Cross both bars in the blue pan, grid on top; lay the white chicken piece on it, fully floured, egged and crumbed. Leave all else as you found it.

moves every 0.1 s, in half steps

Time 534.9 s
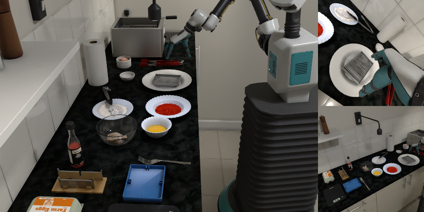C530 R523668662500600500400500492096t515488623i521606624m504606625r487607622l472604602e613579692

R502496499
hold
Ri501500500r500489501l500498501
Ri502500500m501500500r500458494l502476507
Rm502500500r502437467l506446496
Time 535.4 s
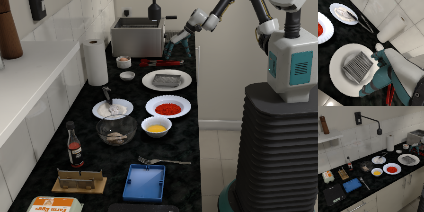C530 R523668662500600500400500492096t515488623i523605624m505606625r487575619l473587608e613579693

Rm502500500r503451448l507440468
Ri501500500l505464455
Rl501490466
Rl500501485
Rt500501500i500499500m500499500r500501495
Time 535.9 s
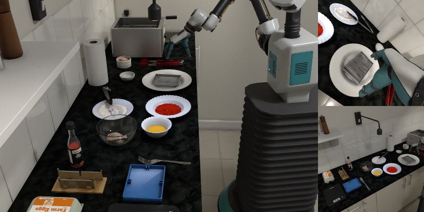C530 R523668662500600500400500492096t515488623i524605624m506606625r490539570l479538562e613579693

R503494497t500512501i500485501m500488500l500501497
R502490499i500485501
R502488499499500502500t500514501i500488500m500488500
Rt500512500i500489500m500488500
Rt500513500i500488500m500488500
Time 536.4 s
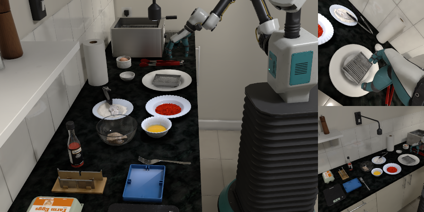C530 R523666662499600499400499492064t515507624i524584625m506587625r490540566l478539560e614578693

Rt500513500i500488500m500488500
Rt500511500i500488500m500488500
R503496497t500510500i500488500m500488500
Rt500509500i500495500m500488500
Rt500509500i500495500m500495500
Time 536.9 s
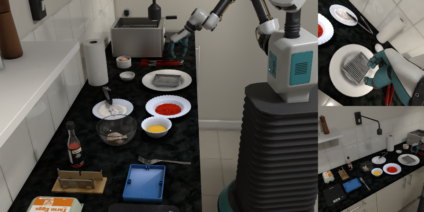C530 R523666662499600499400499492030t515524625i524568626m506568626r490540566l478539560e614578693

Rt500503500m500495500
R503496497i500499500m500499500
R505494497t501509498i499495499m500494498r500500499l501500499
Rt500505499i500497499m500498499l501500500
Rt501511497i499494498m500495498r500500498l500500498
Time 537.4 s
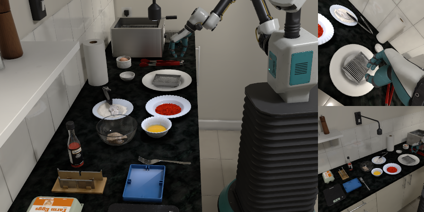C530 R524666662499600499400499492016t516532623i523563625m506564624r490540565l479539559e614578693

Rt499497501i501502501m500502501r500500501l500500501
Rr500500501l500500501
hold
R503490497i500501500
R503478497t500499500e503486505
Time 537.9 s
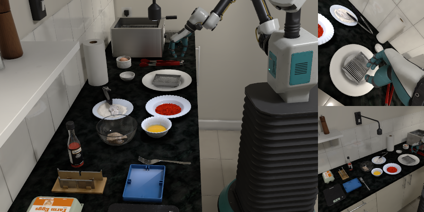C530 R524665662499600499400499492021t515529624i524565626m506565625r490540566l479539560e614578692

R505462497501500502500e504472507
R506442500501500504500e512458510
R511428499499500504500e522450503
R511422499499500504500e525446499
R509426498501500504500e522448503
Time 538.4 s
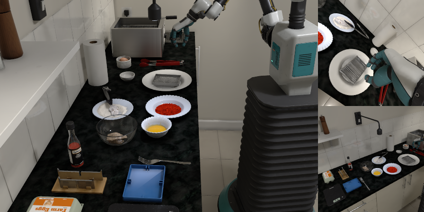C530 R525650662496600499400496492022t515528624i524565626m506565625r490540566l479539560e619567691

R507434498501500504500e517454507
R507438498e516456509
R507436498499500502500e516454509
R507436498499500502500e514452508
R507434498501500502500e514452508
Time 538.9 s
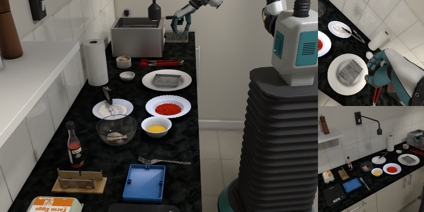C530 R527634663493600499401493492022t515528624i524565626m506565625r490540566l479539560e623554692

R507438496501500502500e512454508
R505440497e510454509
R505440497499500502500e508454509
R503440497e508454509
R503448497e504458514
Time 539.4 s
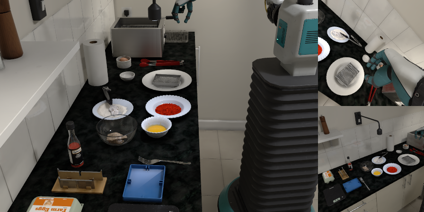C530 R528619663491600499401491492022t515528624i524565626m506565625r490540566l479539560e625541692

R503464497e496470520
R501480498
R501492498
hold
hold
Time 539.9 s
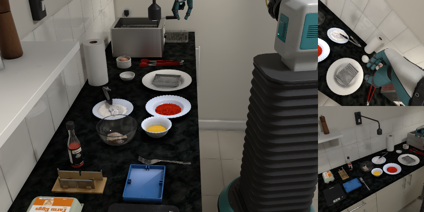C530 R528617663492600499401491492022t515528624i524565626m506565625r490540566l479539560e625536693

hold
hold
hold
R501496498
R500498500
R501498504501498502500
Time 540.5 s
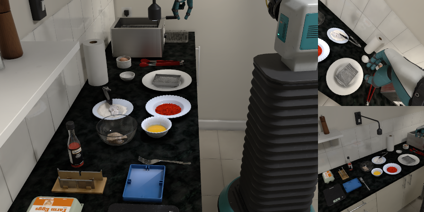C530 R528616663491600499401491492022t515528624i524565626m506565625r490540566l479539560e625536693

R502500509503496503500
R500502513503496503500
R501504517504496501500
R501504519504494501500
R500506521505492504500
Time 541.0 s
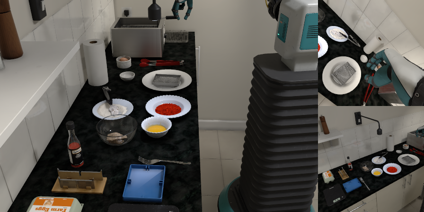C530 R528618668490599501401490487022t515528624i524565626m506565625r490540566l479539560e626541701

R499510523505492504500
R500512527507492504500
R500514529507492504500
R500518529507492504500
R501522532507492504500
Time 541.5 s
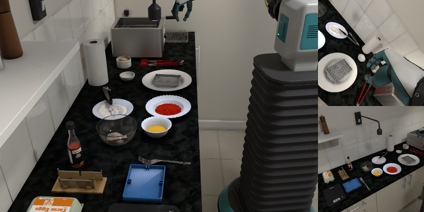C530 R527622676486599506403487480022t515528624i524565626m506565625r490540566l479539560e627554714

R501524532509492505500
R499526531510492507500
R500530529510492507500
R500532527509492505500
R501536525510492503500
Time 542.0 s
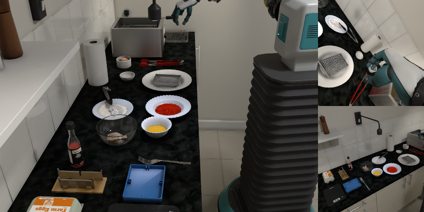C530 R527630684480597512405484472022t515528624i524565626m506565625r490540566l479539560e629575726

R501538525509492505500
R500542521509492505500
R501542519510494503500
R502544515511494503500
R503546511510494503500
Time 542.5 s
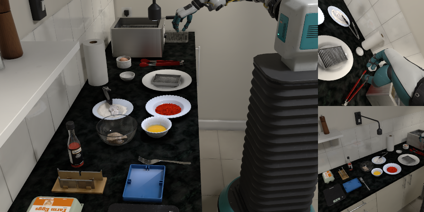C530 R528641690476595518408484465022t515528624i524565626m506565625r490540566l479539560e630602732

R503546505508494500500
R503546505508496500500e501592490
R504546501508496500500e499592483
R504544495506496500500e500606473
R504540493507496498500e500588471
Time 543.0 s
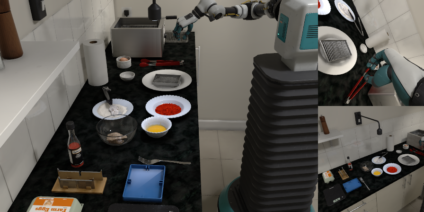C530 R529653691475594523409486460022t515528624i524565626m506565625r490540566l479539560e631629728

R505540491507496498500
R505538489505498497500
R506534487505498497500
R507530485503498497500
R505528485503496497500
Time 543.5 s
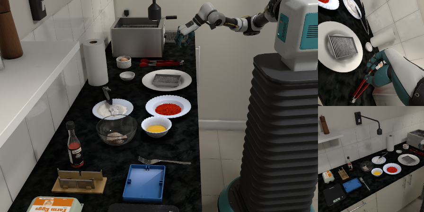C530 R531663689477594526410490458022t515528624i524565626m506565625r490540566l479539560e630648719

R505524485503496497500
R504522487503498497500
R504516487
R503512489502498499500
R503508490
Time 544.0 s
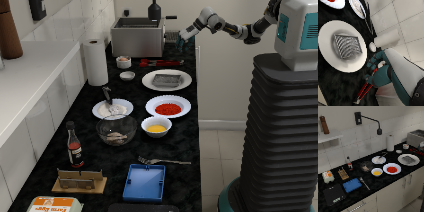C530 R532668687478594527411492455022t515528624i524565626m506565625r490540566l479539560e630658712

R502504494
R501502496501500498500
hold
hold
hold
R499496496
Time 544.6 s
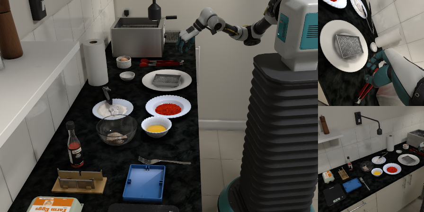C530 R532669687479594528411493455022t515528624i524565626m506565625r490540566l479539560e630659711

hold
B501501503
B504503509
B509506518
B514509528
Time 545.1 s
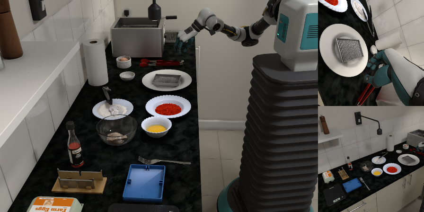C530 R528668681478594527413493452022t515528624i524565626m506565625r490540566l479539560e625659709

B518512538
B521515548
B525518555
B528521562
B531523569
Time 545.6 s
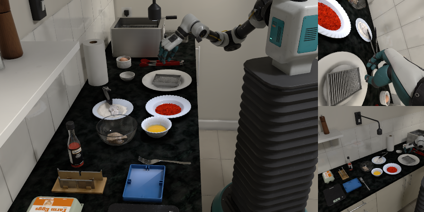C530 R504668647473594522423493437022t515528624i524565626m506565625r490540566l479539560e598660693

B533525575
B536527580
B537528583
B537529584
B538530587
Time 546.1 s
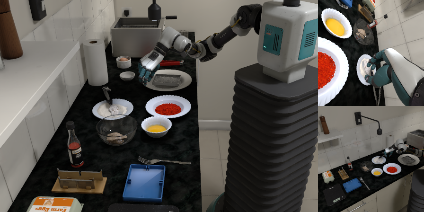C530 R482669586468594514444493417022t515528624i524565626m506565625r490540566l479539560e559660658

B538530587
B537528585
B537528583
B536527580
B533525574
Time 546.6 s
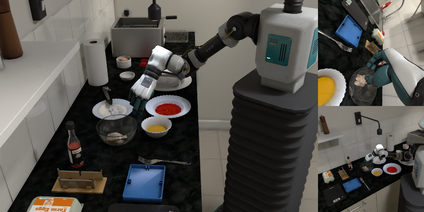C530 R479669519466594504471494404022t515528624i524565626m506565625r490540566l479539560e531659611

B530523569
B528521563
B525518555
B522515548
B518513540
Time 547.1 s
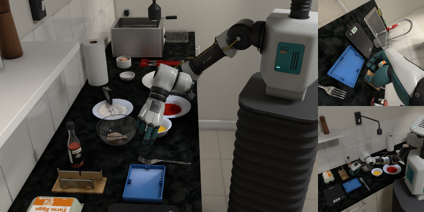C530 R488669475465594497491494401022t515528624i524565626m506565625r490540566l479539560e520659574

B514510530
B510506520
B505503510
hold
hold
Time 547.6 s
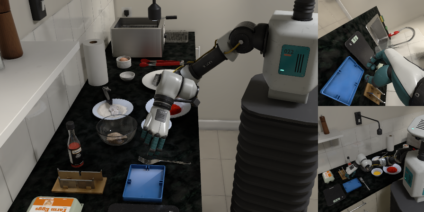C530 R492669464466594495497493400022t515528624i524565626m506565625r490540566l479539560e518658562

hold
hold
hold
R501498496
R487500496
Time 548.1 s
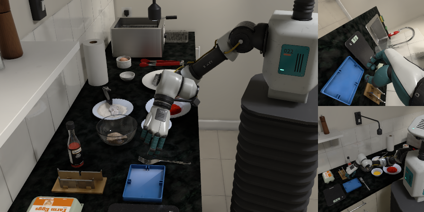C530 R492669464466594495497493400022t515528624i524565626m506565625r490540566l479539560e518659562

R468502496
R437508495499502502500
R407512497501502504500
R387514501500502506500
R375514504500500506500
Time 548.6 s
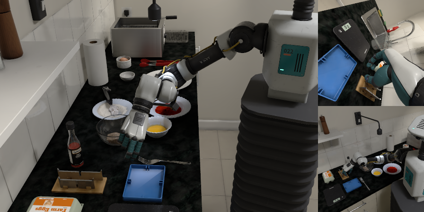C530 R471672465463593496496494400022t515528624i524565626m506565625r490540566l479539560e512652563

R372516507498500506500
R376516508498502506500
R381514508
R391514507501502504500
R422510503501500504500
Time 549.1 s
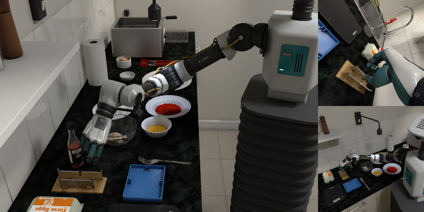C530 R441676467460592496495493400022t515528624i524565626m506565625r490540566l479539560e509649554

R451506502
R479500502
R496498501499500502500
hold
hold
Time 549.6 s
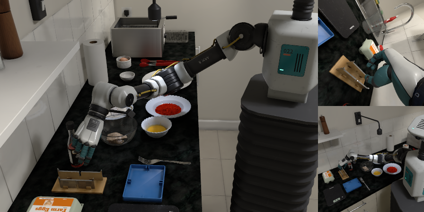C530 R436677467459591496495493400022t515528624i524565626m506565625r490540566l479539560e509649550

hold
R501508504
R498520508500502500500
R493540515500504500500
R493552517500506500500
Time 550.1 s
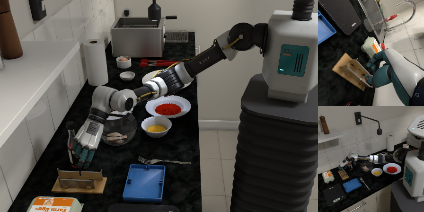C530 R435683469459591496493493400022t515528624i524565626m506565625r490540566l479539560e509650551

R495554515
R497544510
R501536504499500502500
R503534503
R504530501
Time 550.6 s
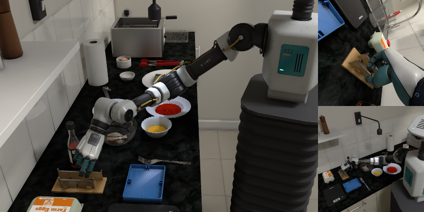C530 R434694471459591497492493401022t515528624i524565626m506565625r490540566l479539560e512654551

R502522501
R502510501
R502500501
hold
hold
Rt500505500i500495500m500495500
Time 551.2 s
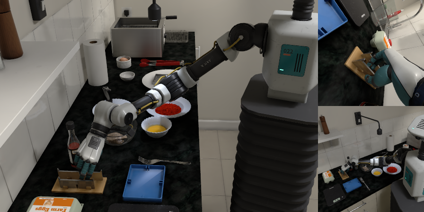C530 R434697471459591497492493401022t515529624i524565626m506565625r490540566l479539560e513655550

hold
Rt500505500i500494500m500495500
Rt500504500i500494500m500495500
Rt500504500i500494500m500495500
Rt500504500i500494500m500495500
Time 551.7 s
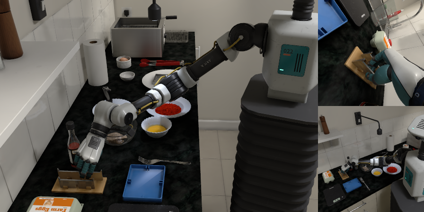C530 R434697471459591497492493401005t515536624i524555626m506556625r490540566l479539560e513655550

Rt500504500i500494500m500495500
Rt500501500i500497500m500495500
Rt501509497i498495498m500497498r500500499l500500499
Rt502519492i497491495m500493495r500500497l500500497
R504498501t504527488i497489494m499491494l501500497
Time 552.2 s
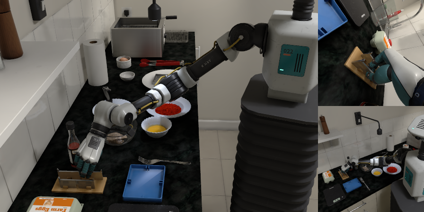C530 R434697471459591497492493401000t515538624i524552626m507554625r490540564l479539558e513655550

Ri497488494r500500497
Rt503524490i496486494m499488494r500500497l501501498
Rr500500497l500500498
Rr500500497l500500498
Rr500500497l500500498
hold
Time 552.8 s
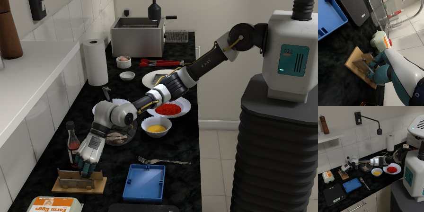C530 R434697471459591497492493401000t514539624i522553626m507553625r491540559l479540554e513656550

R502494501m498489494r500501498l500501498
R502486501
R504476501
R504466499r499501499l500501499
R506458500
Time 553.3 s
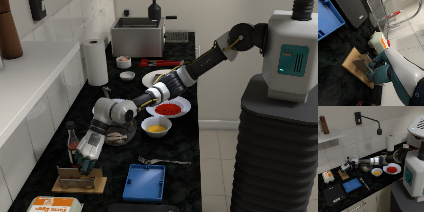C530 R434693471459591497492493401000t514539624i522553626m507553625r490541557l478541552e512654551

R504438499
R506422502502496501500i499486494r500501499
R512430502501482502500
R520452504503468505500
R526476504503458505500t503525489i496488495m498488494r500501499
